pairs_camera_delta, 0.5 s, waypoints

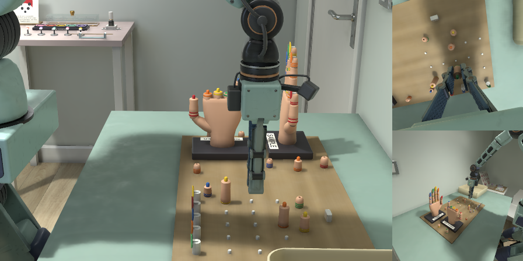R 103 83 1029, 0 94 35, 0 35 -94, 18. Base. Camera 546, 0 -94 -35

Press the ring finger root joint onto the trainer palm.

position x=-14 y=-132 z=+128 rotation rx=+0.1 ry=-0.1 rz=+0.2 grip=-18 | base forward=+0 left=+0 turn_left=+0.0
